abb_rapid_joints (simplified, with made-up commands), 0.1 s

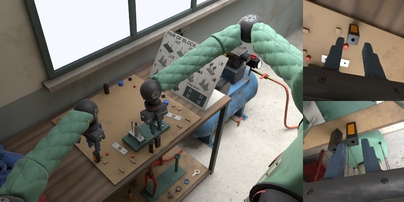R joints 92 38 -109 112 95 -75 81, 657 -97 110, -17 3 -98, -16 -99 0, 27. L joints 88 39 -102 100 -94 77 -25, 788 147 110, 0 0 -100, 100 6 0, 32. Torso joints 634. Camera 86 550 1050, 51 -55 -66, -74 -67 -1
T_ROB_R: MoveAbsJ [92.3,38.4,-108.8,112.1,94.7,-74.6,80.9], v10, fine, tool0;
T_ROB_R: g_MoveTo 27.0;
T_ROB_L: MoveAbsJ [88.1,39.2,-102.2,99.9,-94.4,76.6,-25.0], v10, fine, tool0;
T_ROB_L: g_MoveTo 32.0;
Set_torso [633.7];

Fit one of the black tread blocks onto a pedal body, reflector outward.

T_ROB_R: MoveAbsJ [91.7,38.1,-109.8,111.9,93.8,-73.4,81.1], v60, fine, tool0;
T_ROB_L: MoveAbsJ [87.1,38.9,-102.6,99.5,-95.2,75.8,-24.9], v80, fine, tool0;
